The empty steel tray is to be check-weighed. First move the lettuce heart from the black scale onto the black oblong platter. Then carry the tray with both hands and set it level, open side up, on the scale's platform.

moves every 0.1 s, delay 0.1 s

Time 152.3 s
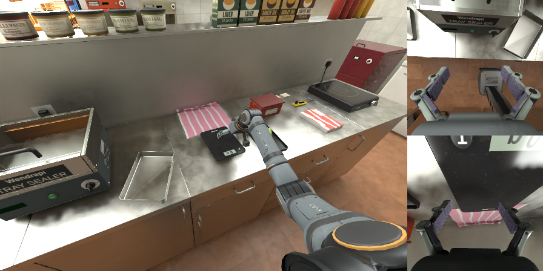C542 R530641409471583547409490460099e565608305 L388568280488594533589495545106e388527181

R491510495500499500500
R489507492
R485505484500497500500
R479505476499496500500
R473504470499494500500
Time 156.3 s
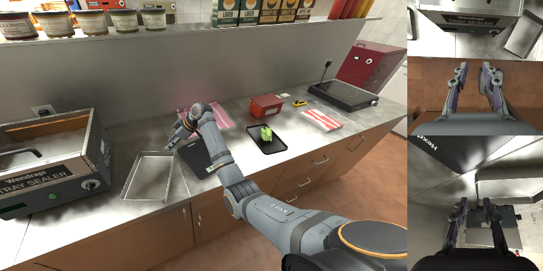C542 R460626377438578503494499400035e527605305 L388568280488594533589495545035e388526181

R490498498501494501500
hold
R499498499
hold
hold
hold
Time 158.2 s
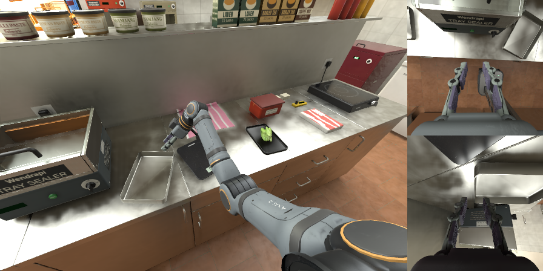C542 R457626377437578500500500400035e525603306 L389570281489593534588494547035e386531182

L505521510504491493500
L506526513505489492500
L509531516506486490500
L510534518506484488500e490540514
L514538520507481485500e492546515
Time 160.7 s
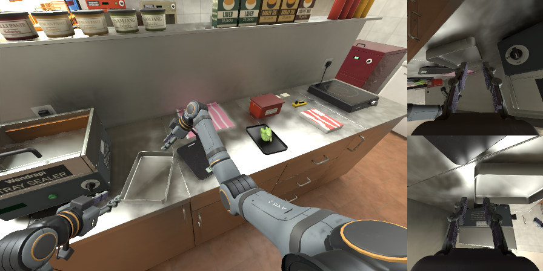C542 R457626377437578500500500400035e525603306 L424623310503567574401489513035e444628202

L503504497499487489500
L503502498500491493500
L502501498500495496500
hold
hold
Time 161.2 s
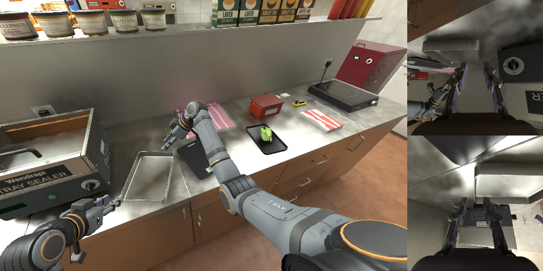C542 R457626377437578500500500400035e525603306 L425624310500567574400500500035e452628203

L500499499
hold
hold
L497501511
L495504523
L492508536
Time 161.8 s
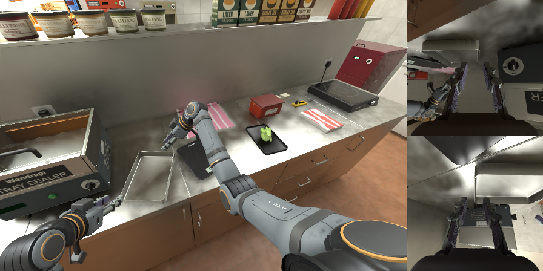C542 R457626377437578500500500400035e525603306 L425624311500567574400500500035e452629206

R500501500 L492512540
R498510500 L493519536
R496520499 L496524527
R495529499 L498529517
R495531499 L500529510
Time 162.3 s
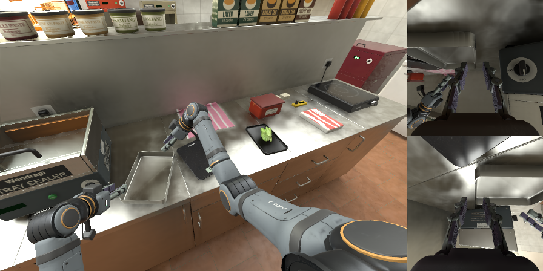C542 R456630377437578500500499400035e525604305 L422631325500567574400500500035e453629216

R497528499 L500526505
R499523499 L500520502
R500514499 L500512500
hold
hold
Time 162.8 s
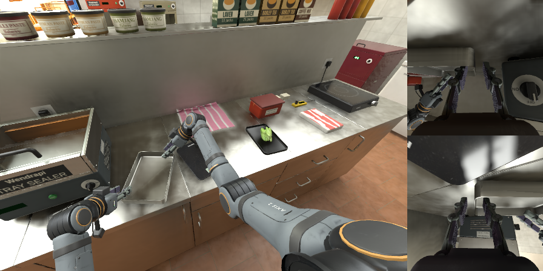C542 R455640377437578500500499400035e525605304 L422640327500567574400500500035e455629215

R501500499501500500465 L501499499500500500466
hold
hold
hold
L500499499
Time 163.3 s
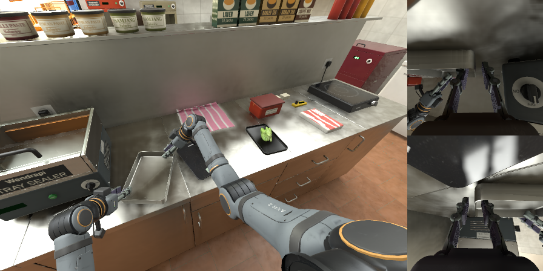C542 R455640377437578500500500400016e525605304 L422641327500567574400500500018e455629215

hold
hold
hold
hold
hold
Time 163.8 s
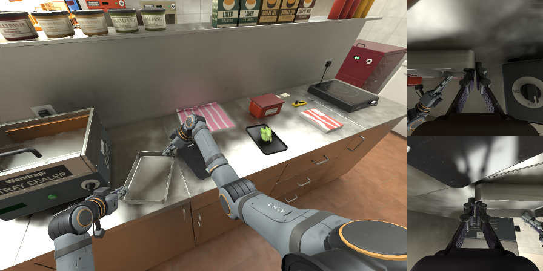C542 R455640377437578500500500400002e525605304 L422640327500567574400500500002e455629215

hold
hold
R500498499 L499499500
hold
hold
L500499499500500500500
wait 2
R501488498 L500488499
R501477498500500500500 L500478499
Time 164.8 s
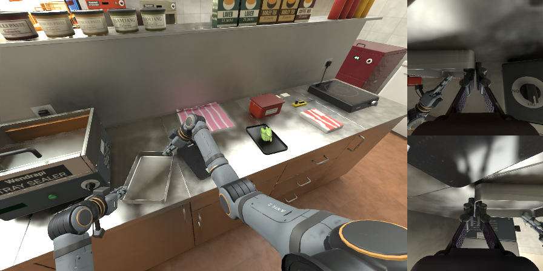C542 R455640377437578500500500400002e525605303 L421640327500567574400500500002e454629215

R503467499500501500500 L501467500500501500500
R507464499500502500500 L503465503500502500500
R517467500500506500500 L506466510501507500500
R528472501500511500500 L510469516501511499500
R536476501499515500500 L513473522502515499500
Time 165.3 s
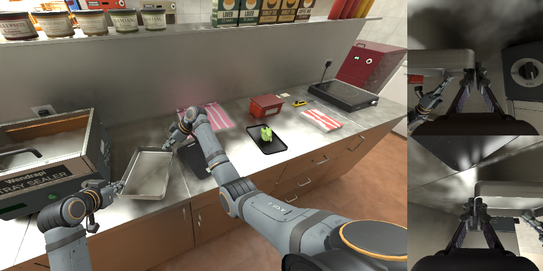C542 R458628378437578503495501400004e527606304 L422629329503568573400499505002e452628224

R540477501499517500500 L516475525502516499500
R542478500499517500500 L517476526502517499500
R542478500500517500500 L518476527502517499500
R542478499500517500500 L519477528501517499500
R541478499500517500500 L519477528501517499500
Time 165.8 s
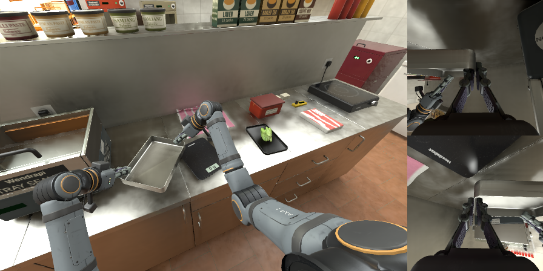C542 R473619379439578517473500404005e538612301 L428620339520568571404499528002e446624238

R541480498499518500500 L520478529501517499500
R540481497500517500500 L521479529502517498500
R539483497500517500500 L522482530502516498500
R539486498500517499500 L523485531502516498500
R538491499500517499500 L524489533501516498500
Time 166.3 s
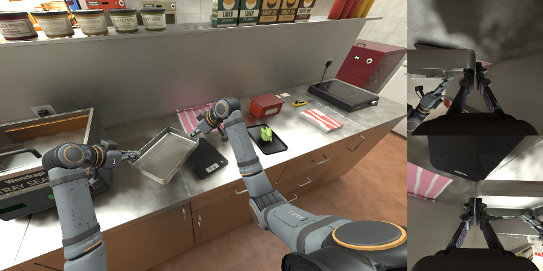C542 R490612379445577532449500414002e551614299 L436613352537568564414499551002e443615253

R537497500500517499500 L526495534501517498500
R537504502500517499500 L527502537501517498500
R537511504500517499500 L529509539501516498500
R538520507500516500500 L532518541501515498500
R539527511500514500500 L535525541501513498500
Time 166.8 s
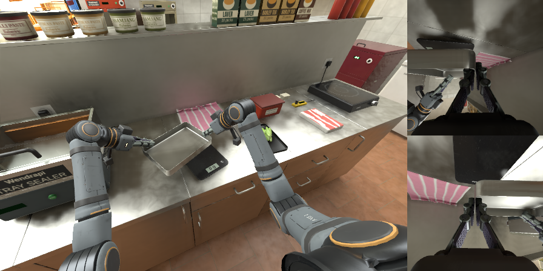C542 R505612380455578544430500429002e566614296 L446613367552568552429500570002e442603267

R540532514500511500500 L538530537502510498500
R539534516500507499500 L538532531501506498500
R536533517500503499500 L536532523
R530531515500500499500 L531529515501499498500
R521526511 L521524508
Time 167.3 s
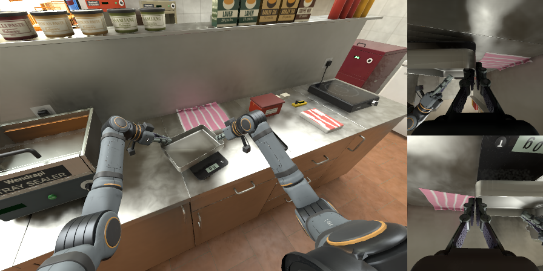C542 R520625386460577549422499438002e580611292 L460626381558568545438500579002e444591275

R512520505 L512519502
R504512502 L505511499
R501506499
hold
L500498498
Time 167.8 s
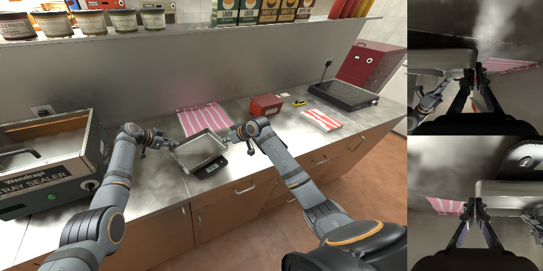C542 R524632389460577549422500437002e582610291 L464633383557568546437499578002e445591276

hold
hold
hold
R498503499 L498500498
R497506499 L498504498
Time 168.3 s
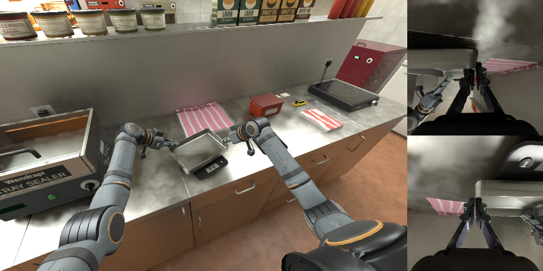C542 R524632389460577549422499437002e582611291 L464633383557568546437499578002e445591276

R497508499 L497506499
R497508499 L497506499501499498500
hold
R498504498500500499520 L499502498500500499520
L499501498500500499500
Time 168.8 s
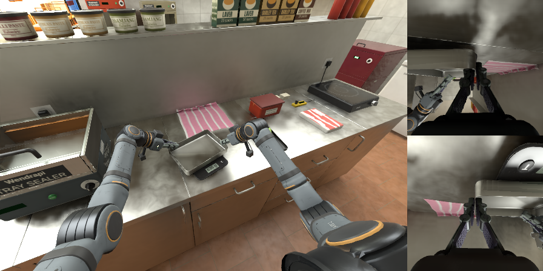C542 R523634390460578549422500437002e579612291 L463635384557567547437499578004e444590277

R499503499
hold
hold
hold
hold
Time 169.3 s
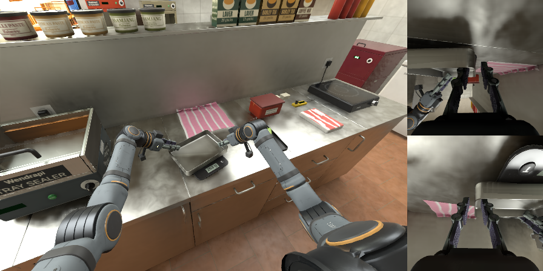C542 R523635390461578549422500437026e579612290 L463636384558567547437500578026e444590277

hold
hold
hold
L500498497
L500497496
hold
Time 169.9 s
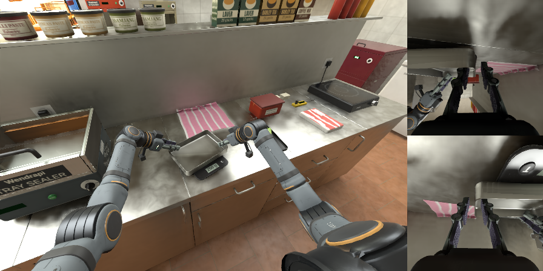C542 R523635390461578549422500437026e579612290 L463636384558567547437500578026e444590277

L500498497
hold
hold
hold
R501487497 L499488497
R502475495500500500504 L498478496
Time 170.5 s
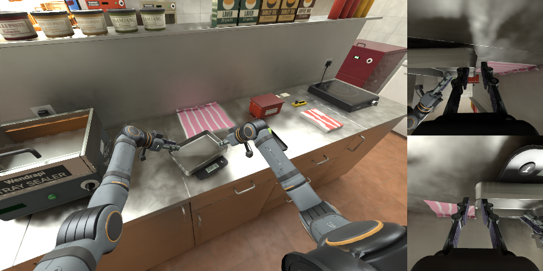C542 R523635390461578549422500437026e579612290 L463635383558567547437500578026e444590276

R501461490 L497467494
R498456483500500499522 L495462491500500500506
R490465469499500498500 L491459485
R481480455499500496539 L487458479500500500512
R474494445499500495500 L483458474
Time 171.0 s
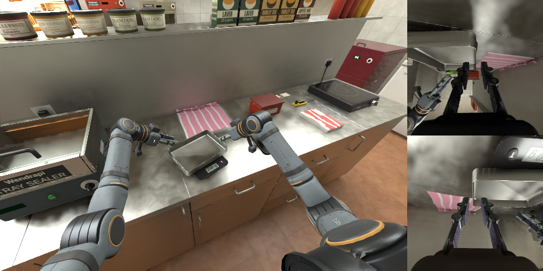C542 R522622383462578549422501437028e584609291 L461623381557567547437500578030e445594274

R470501440499500494540 L481458470500500500509
R469504439499500494539 L481458469
R469506439498500494540 L481459470500501499503
R468509442498500494528 L483463473
R468512448498501495516 L485467476
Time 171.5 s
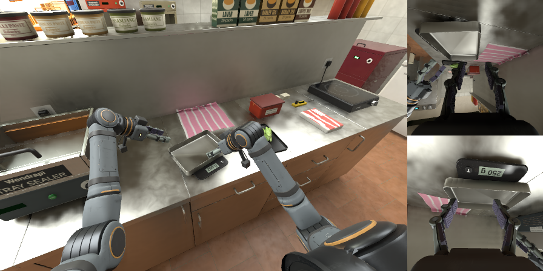C542 R511623361468581549422507437091e568623277 L454606370557567547437500577046e444599271

R471519464498501496500 L489475481
R476525481 L491482487
R483524495
R489519502 L499495497
R494511502
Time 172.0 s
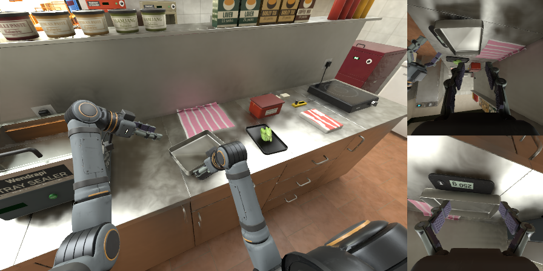C542 R502631350472583547422509438100e542628260 L451598364558567547437500578046e442599271

hold
hold
hold
R500499499
hold
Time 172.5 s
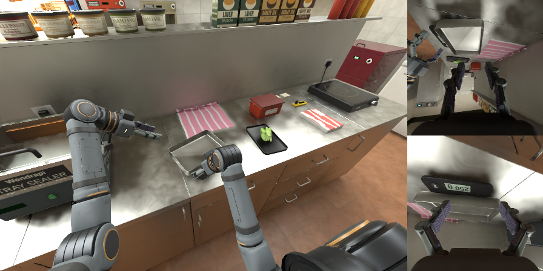C542 R500633351472584547422509438100e540628259 L451598364558567547437500578046e442599270

hold
L500499499
L500499500
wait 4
R500509500
R499518502
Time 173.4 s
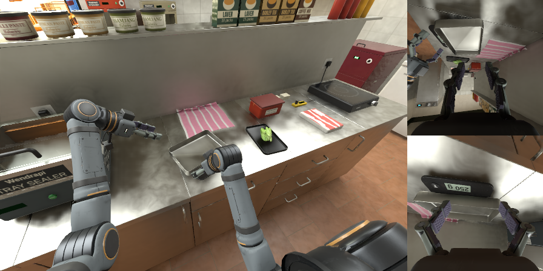C542 R501633351472584547422509438100e541628259 L451598364558567547437500578046e442599270

R499526503500499500500
R500526504
R503522504
R506516504
R508511505
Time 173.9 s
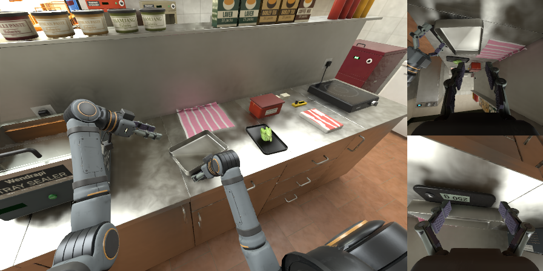C542 R501642352472584547423509437100e545629257 L451598364558567547437500578046e442599270

R510507507
R515506512500503500500
R521505518500506499500
R525505523500508500500
R528504526500508500500
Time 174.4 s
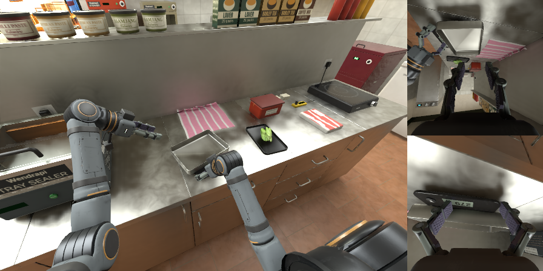C542 R505644357473583548421509439102e555628264 L451598365558566547437500578046e442599272

R529504527499508500500
R529504527499508500500
R528504527499509500500
R528504526500509500500
R529504526500508500500
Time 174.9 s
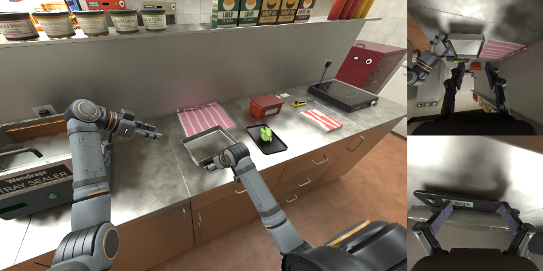C542 R515644368477583551416509447102e567625274 L451598365558566547437500578046e442599271

R528504524500507500500
R524504521499506500500
R519504516499505499500
hold
R508504505
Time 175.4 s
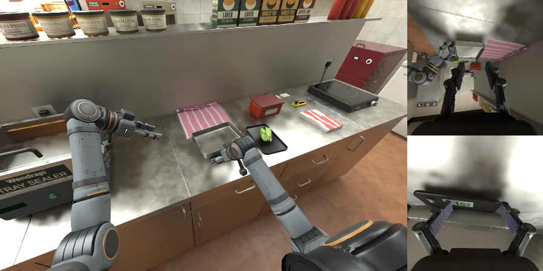C542 R523644376481583552412509453102e573621279 L451598365558567547437500578046e442599271

R505504503500502500500
hold
hold
hold
R504497501
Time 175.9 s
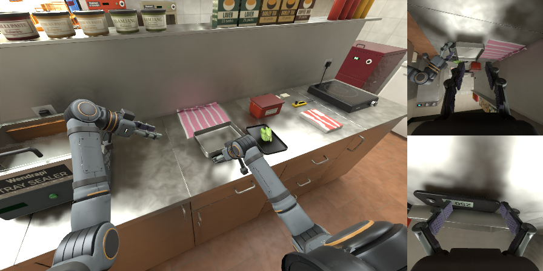C542 R524644376482583552412509454102e573621280 L451598365558566547437500578046e442599271

R503488499500502500503
R503476496
R502464492
R502452489
R503445489
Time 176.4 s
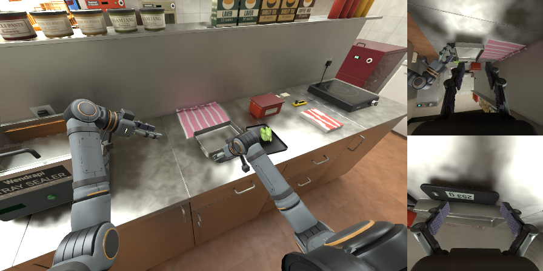C542 R524635374482583552411509455106e576618281 L451598364558567547437500578046e441599270

R508443488
R513446487 L500500499
R519454484
R520461483
R517471484 L500499498
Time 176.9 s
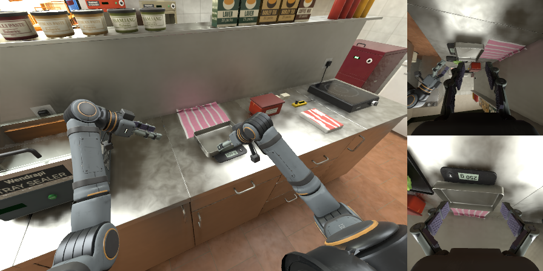C542 R530615369483583553411509456106e592604289 L451598364558567547437500578046e441599270

R512480488
R507489492
hold
hold
hold
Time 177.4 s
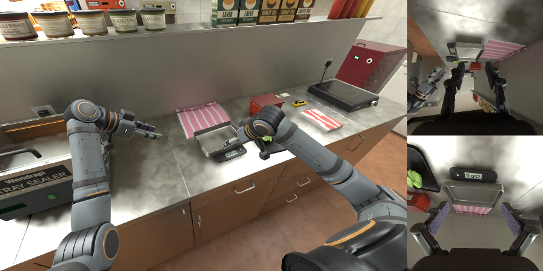C542 R533610367482583552411509455106e603591290 L451598364558567547437500578046e441599270

hold
hold
R500499498
hold
hold
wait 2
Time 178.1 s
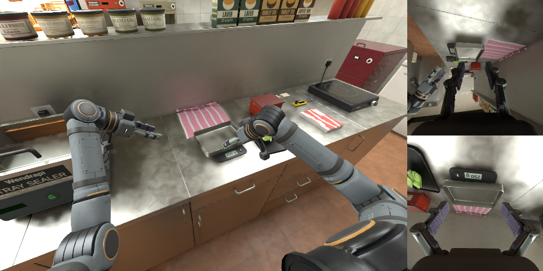C542 R533610367482583552411509455106e603591290 L451598364558567547437500578046e441599270

hold
hold
hold
hold
hold
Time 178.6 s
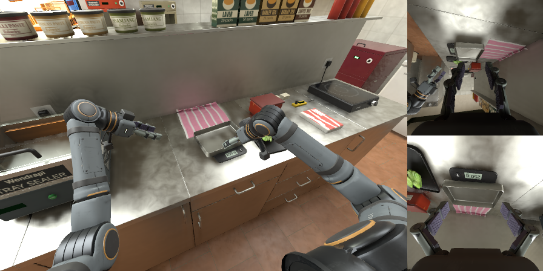C542 R533610367482583552411509455106e603591290 L451598364558567547437500578046e441599270

hold
hold
hold
hold
hold
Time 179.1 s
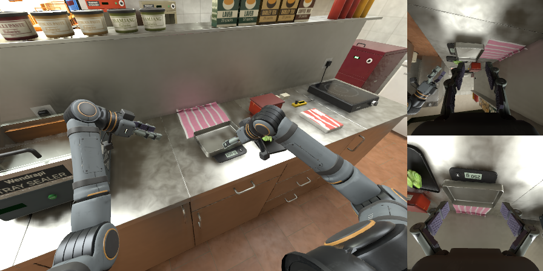C542 R533610367482583552411509455106e603591290 L451598364558567547437500578046e441599270

done
